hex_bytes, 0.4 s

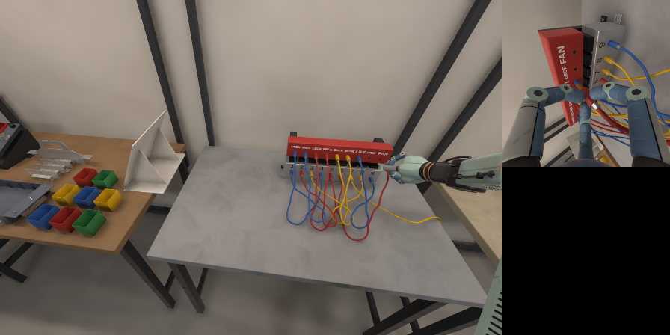R 503 499 575, -17 58 80, -53 63 -57, 12, tips 0 -11 131, 14 6 133, -13 6 133. Base. Camera 1565, 0 66 75, 100 0 0

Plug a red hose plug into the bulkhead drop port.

7D682EADA8027407C9FFF8007F181480280B80D7F67FC80D800800800
